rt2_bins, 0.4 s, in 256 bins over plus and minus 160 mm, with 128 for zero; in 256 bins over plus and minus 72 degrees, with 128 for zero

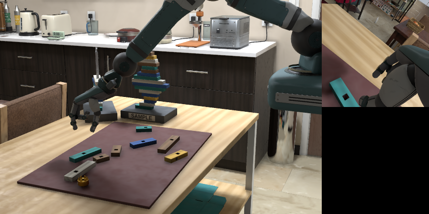R 674 341 100, 0 22 -97, 98 20 5, 27, tips 15 18 124, 15 76 125, 7 44 74. Base. Camera -113 1377 526, 43 -86 -27, -90 -44 -1

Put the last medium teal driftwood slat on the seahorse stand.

0 121 147 97 134 134 122 184 128 128 128 128 128 128 128 128 128 128 128 128
